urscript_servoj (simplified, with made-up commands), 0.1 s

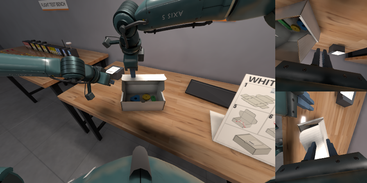R joints 130 6 -111 87 -73 73 -15, 497 30 1013, 41 -2 -91, 91 1 41, 34. L joints 125 51 -124 122 -118 44 65, 517 153 939, 68 -27 -69, 37 93 0, 10. Torso joints 276. Base. Head 1 40. Camera 114 2 1214, 76 2 -64, 2 -100 0
right: servoj([2.2626, 0.0965, -1.9392, 1.5135, -1.2770, 1.2740, -0.2568])
right: rq_move(175)
left: servoj([2.1733, 0.8844, -2.1696, 2.1377, -2.0680, 0.7760, 1.1357])
left: rq_move(233)
set_torso([0.276])
set_base([0.000, 0.000, 0.0000])
set_head([0.0215, 0.7001])

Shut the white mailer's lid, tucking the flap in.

right: servoj([2.2618, 0.0963, -1.9400, 1.5142, -1.2778, 1.2723, -0.2553])
left: servoj([2.1459, 0.9129, -2.2011, 1.9897, -1.7766, 0.5873, 0.6149])
left: rq_move(232)
set_base([0.000, 0.000, 0.0004])
set_head([0.0205, 0.6995])
